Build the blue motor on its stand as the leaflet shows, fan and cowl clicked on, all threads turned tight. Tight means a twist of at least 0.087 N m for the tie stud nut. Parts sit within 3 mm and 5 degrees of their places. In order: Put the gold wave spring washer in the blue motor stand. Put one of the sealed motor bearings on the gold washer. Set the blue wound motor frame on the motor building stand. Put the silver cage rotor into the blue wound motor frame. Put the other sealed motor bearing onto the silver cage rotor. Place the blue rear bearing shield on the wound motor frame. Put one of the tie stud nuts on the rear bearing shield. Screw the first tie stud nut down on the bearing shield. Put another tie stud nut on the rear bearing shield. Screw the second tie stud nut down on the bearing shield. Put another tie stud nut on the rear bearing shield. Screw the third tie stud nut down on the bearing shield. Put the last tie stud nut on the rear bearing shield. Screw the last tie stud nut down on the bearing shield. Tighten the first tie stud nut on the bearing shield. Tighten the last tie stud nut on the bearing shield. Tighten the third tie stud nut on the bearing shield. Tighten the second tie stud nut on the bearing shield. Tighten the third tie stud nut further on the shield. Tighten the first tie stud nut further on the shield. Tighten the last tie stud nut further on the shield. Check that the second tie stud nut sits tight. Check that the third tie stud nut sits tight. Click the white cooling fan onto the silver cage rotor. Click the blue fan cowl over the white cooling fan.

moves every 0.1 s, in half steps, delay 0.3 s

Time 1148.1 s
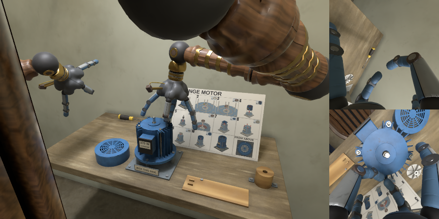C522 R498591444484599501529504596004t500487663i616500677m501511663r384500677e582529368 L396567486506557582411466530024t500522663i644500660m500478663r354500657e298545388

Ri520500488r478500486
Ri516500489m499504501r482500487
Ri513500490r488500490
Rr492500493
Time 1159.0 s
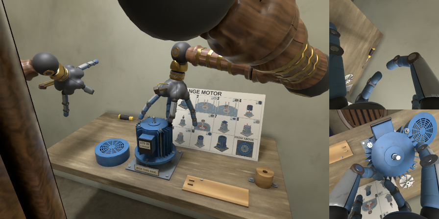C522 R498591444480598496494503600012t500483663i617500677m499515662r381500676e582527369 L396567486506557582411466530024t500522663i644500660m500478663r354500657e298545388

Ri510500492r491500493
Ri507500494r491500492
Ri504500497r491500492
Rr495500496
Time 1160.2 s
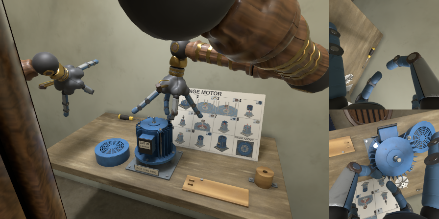C522 R498587442482598497474498597024t500478663i643500660m500521663r356500659e583525369 L396567486506557582411466530024t500522663i644500660m500478663r354500657e298545388

R494492477518404495500e506472506
R494492477518404495500e504468508
R491492477515402496500e503470509
R493492478513402494500e503470509
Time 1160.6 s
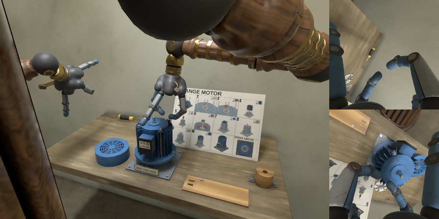C522 R496585438485599499417488555024t500478663i644500660m500521663r356500659e585518370 L396567486506557582411466530024t500522663i644500660m500478663r354500657e298545388

R492492476513404494500e504466508
R494492477513404494500e506464506
R492492476512402493500e501468510
R491492477512402493500e501466510
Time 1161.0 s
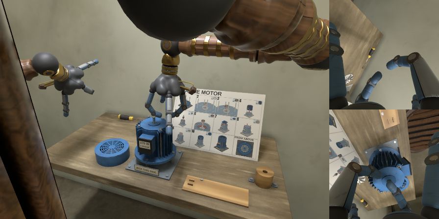C522 R494583433489599501402489483024t500478663i644500660m500521663r356500659e586511371 L396567486506557582411466530024t500522663i644500660m500478663r354500657e298545388

R491490477511404491500
R492492476509404489500
R492492476508402491500
R494492477507402493500e496462509
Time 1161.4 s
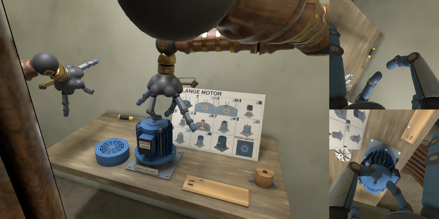C522 R493582429493600504439499421024t500478663i644500660m500521663r356500659e587503373 L396567486506557582411466530024t500522663i644500660m500478663r354500657e298545388

R494494477507404490500e494462513
R494510479504418491500e494476513
R494532484503436492500e492498512
R497540491502462497500e493512507
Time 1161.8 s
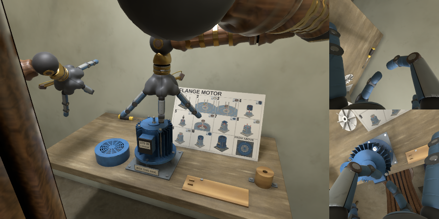C522 R491580425496600506510506401024t500478663i644500660m500521663r356500659e587495375 L396567486506557582411466530024t500522663i644500660m500478663r354500657e298545388

R499538494e496520502
R502524497
R502508497
hold
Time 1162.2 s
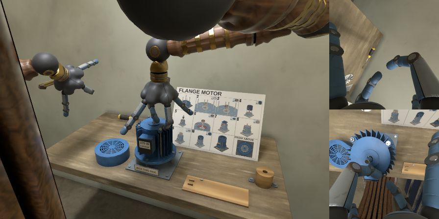C522 R490587422498600507549507413024t500478663i644500660m500521663r356500659e585493378 L396567486506557582411466530024t500522663i644500660m500478663r354500657e298545388

hold
R501504498t500504500i502500498m500496500r498500498
R501508498t500505497i501500499m500493496r500500499
R501508498t500502500i503500498m500498500r498500498
R501508496501500498500t500504497i502500498m500494496r498500498
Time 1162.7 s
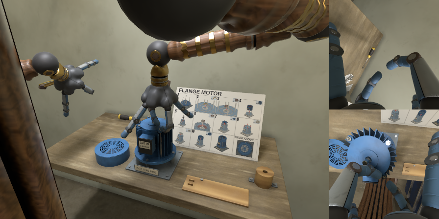C522 R490589422498600507548507413024t500478663i644500660m500521663r356500659e585495378 L396567486506557582411466530024t500522663i644500660m500478663r354500657e298545388

Rt500508495i498500501m500488492r501500500
Rt500511492i492500506m500484488r505500504
R501500498t500497503i502500498m500505504r495500496
Ri505500496r489500491
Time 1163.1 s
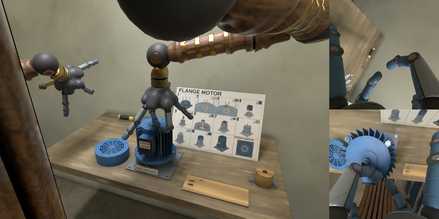C522 R490591422499600507548507413015t500483662i644500659m500517661r358500661e584496378 L396567486506557582411466530024t500522663i644500660m500478663r354500657e298545388

Rr490500491
Rt500501502m500505504r496500496
Rt500504501r499500499
Rt500505500
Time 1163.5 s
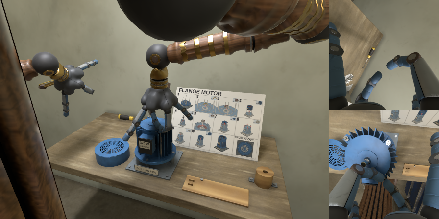C522 R490591422499600507548507413008t500485661i643500660m500512659r358500662e584496378 L396567486506557582411466530024t500522663i644500660m500478663r354500657e298545388

Rt500505500
Rt500505500
Rt500501499i499500501m500498499r501500501
Rt500502497i495500504m500495497r505500504
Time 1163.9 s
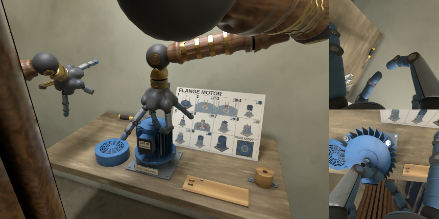C522 R490592422499600507548507413011t500487663i646500657m500517663r354500657e584496378 L396567486506557582411466530024t500522663i644500660m500478663r354500657e298545388

Ri493500506r507500506
Rt500503498i492500506m500496498r508500506
R502498497499504502500i492500506m500497498r508500506
R502498497499510502500t500503498i492500506r508500506
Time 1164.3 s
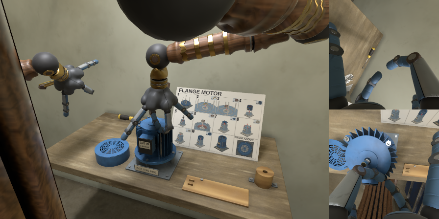C522 R490591422499600507548507413006t500489662i643500660m500514661r357500660e584496378 L396567486506557582411466530024t500522663i644500660m500478663r354500657e298545388

R502500497499512502500t500504497i492500505m500496498r508500505
R502500497499512502500t500505497i492500505m500495497r508500505
R502500497501512503500t500505496i492500505r508500505
R502500497501510503500i492500505m500494496r508500505
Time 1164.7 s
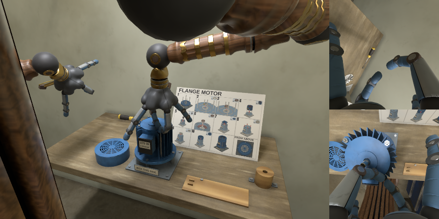C522 R490591422498600507544507410004t500489662i634500667m500513660r366500667e584497378 L396567486506557582411466530024t500522663i644500660m500478663r354500657e298545388

R502500497499510502500i491500505r509500505
R502500497499512502500r507500504
R502500497499512502500i495500502r505500503
R502500497499512504500i496500502r504500502
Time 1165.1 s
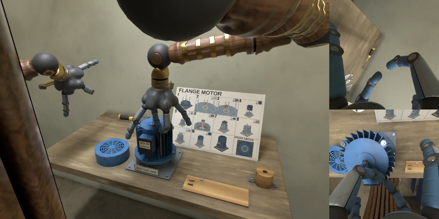C522 R490591422497600507536507407004t500489662i624500673m500513661r376500673e585499377 L396567486506557582411466530024t500522663i644500660m500478663r354500657e298545388

R502500497499510504500
R502500497499510502500
R502500497499512502500
R501500496499512502500
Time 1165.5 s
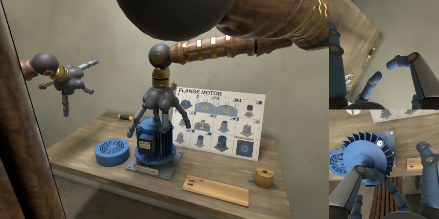C522 R490591422495600506527507404004t500489662i617500676m500513661r383500677e586500376 L396567486506557582411466530024t500522663i644500660m500478663r354500657e298545388

R501500496501512503500
R502500497501510503500
hold
R501500496500502500500
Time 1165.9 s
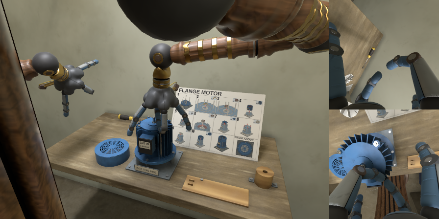C522 R490591422495600506519507402004t500489662i616500677m500513661r384500677e586502375 L396567486506557582411466530024t500522663i644500660m500478663r354500657e298545388

hold
hold
R501500496500502500500t500507495m500492494
R502500497499504502500t500510492i501500499m500487490r499500499
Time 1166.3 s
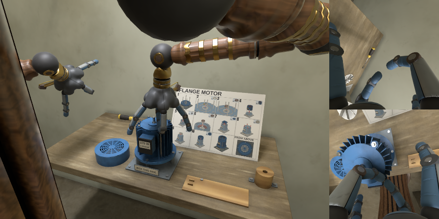C522 R490591422494600506515507401004t500489662i616500677m500513661r384500677e587503374 L396567486506557582411466530024t500522663i644500660m500478663r354500657e298545388

R502500497499506502500t500511491m500486489
R501500496500506500500i500500499r500500499
R501500496502506501500i499500500r501500500
R501500496501506503500
R501500496499506502500
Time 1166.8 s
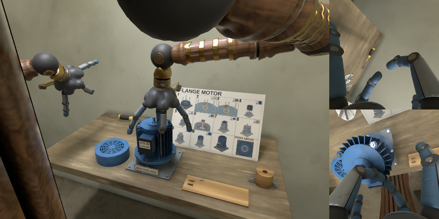C522 R490591422494600506512507401004t500489662i617500677m500513661r384500677e587503373 L396567486506557582411466530024t500522663i644500660m500478663r354500657e298545388

R501500496499506502500
R501500496499506502500
R501500496500506500500
R501500496502506501500
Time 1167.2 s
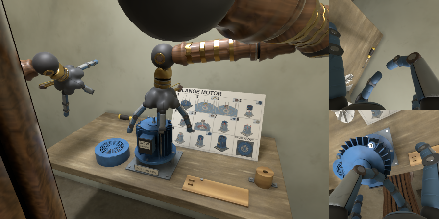C522 R490591422493600506507507400004t500489662i616500676m500513661r384500677e587504373 L396567486506557582411466530024t500522663i644500660m500478663r354500657e298545388

R501500496501506503500
R501500496499506502500
R501500496499506502500
hold
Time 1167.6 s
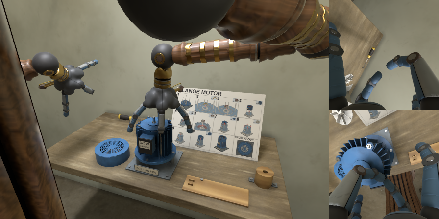C522 R490591422493600507502507400004t500489662i616500676m500513661r384500677e587505372 L396567486506557582411466530024t500522663i644500660m500478663r354500657e298545388

R501500496502504501500
R501500496502506501500
R501500496499508502500
R501500496499506502500
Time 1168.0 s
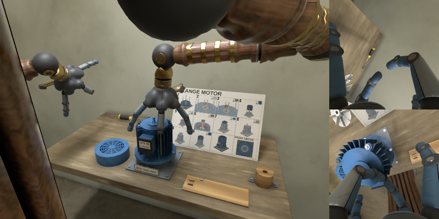C522 R490591422492599506498506400004t500489662i616500676m500513661r384500677e588506372 L396567486506557582411466530024t500522663i644500660m500478663r354500657e298545388

R501500496499506502500
R501500496501506503500
R501500496502506501500
R501500496500506500500
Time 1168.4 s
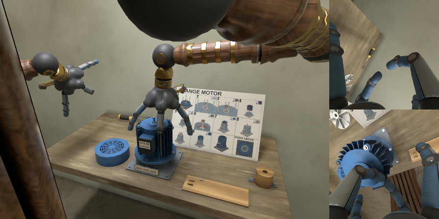C522 R490591422492599507493506400004t500489662i616500676m500513661r384500677e588507371 L396567486506557582411466530024t500522663i644500660m500478663r354500657e298545388

R501500496499506502500
Re501498498
hold
hold
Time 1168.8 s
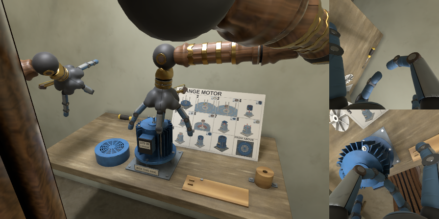C522 R490591422491599507488506401004t500489662i616500676m500513661r384500677e588508370 L396567486506557582411466530024t500522663i644500660m500478663r354500657e298545388

hold
R501502496500502500500t500514488m501481484
R501502496500504500500t500515487m501479482
R501502496501504503500
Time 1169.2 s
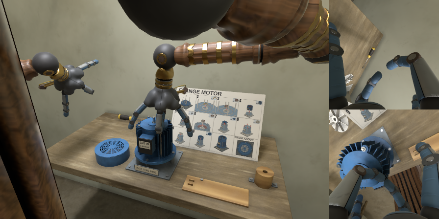C522 R490591422491599507487506401004t500489662i616500676m500513661r384500677e588507370 L396567486506557582411466530024t500522663i644500660m500478663r354500657e298545388

R501502496501504503500
R501502496500506500500
R501502496500506500500
R501502496499504502500
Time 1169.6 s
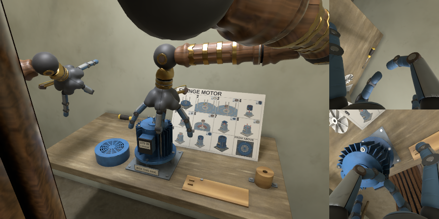C522 R490591422490599508484506401004t500489662i616500676m500513661r384500677e589508369 L396567486506557582411466530024t500522663i644500660m500478663r354500657e298545388

R501502496499504502500
R501502496501506503500
R501502496502506501500
R501502496500506500500
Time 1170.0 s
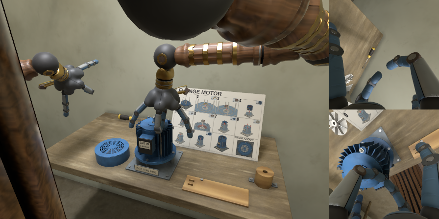C522 R490591422490599508480506402004t500489662i616500676m500513661r384500677e589508369 L396567486506557582411466530024t500522663i644500660m500478663r354500657e298545388

R501502496499504502500
R501502496499504502500
R501502496501506503500
R501502496502506501500
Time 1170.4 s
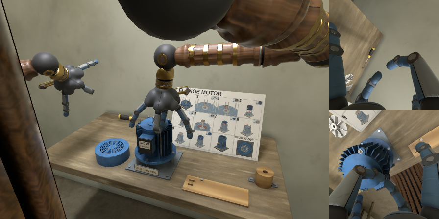C522 R490591422490599509476506403004t500489662i616500676m500513661r384500677e589509369 L396567486506557582411466530024t500522663i644500660m500478663r354500657e298545388

R501502496500504500500
R501502496499504502500
R501502496499506502500
R501502496500506500500
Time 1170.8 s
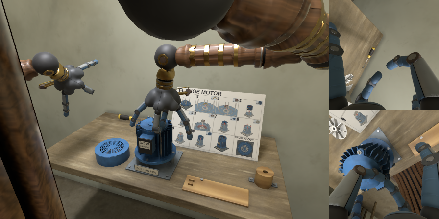C522 R490591422489599509472506404004t500489662i616500676m500513661r384500677e589510368 L396567486506557582411466530024t500522663i644500660m500478663r354500657e298545388

R501502496502504501500
R501502496501504503500
R501502496499506502500
R501502496499506502500
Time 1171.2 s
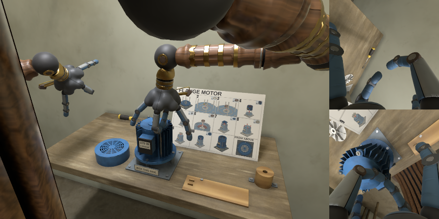C522 R490591422489599510468506405004t500489662i616500676m500513661r384500677e589511367 L396567486506557582411466530024t500522663i644500660m500478663r354500657e298545388

R501502496500504500500
R501502496500502500500
hold
hold
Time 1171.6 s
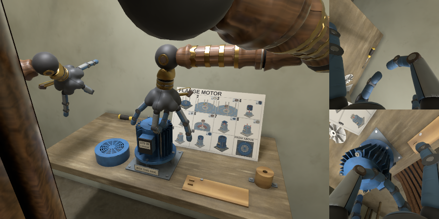C522 R490591422489599510464505407004t500490662i616500676m500513661r384500677e590512367 L396567486506557582411466530024t500522663i644500660m500478663r354500657e298545388

R501502496502504501500t500521481m501471472
R501502496501506503500t500522479m501470469
R501502496499508502500t500523479m501469469
R501504496499508502500m501469468
R501504496501508503500
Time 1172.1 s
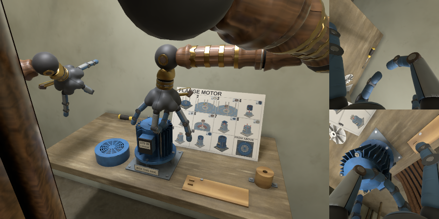C522 R490591422489599511462506408004t500490662i616500676m500513661r384500677e590512366 L396567486506557582411466530024t500522663i644500660m500478663r354500657e298545388

R501504496502508501500
R501504496500508500500
R501504496499508502500
R501504496499508502500
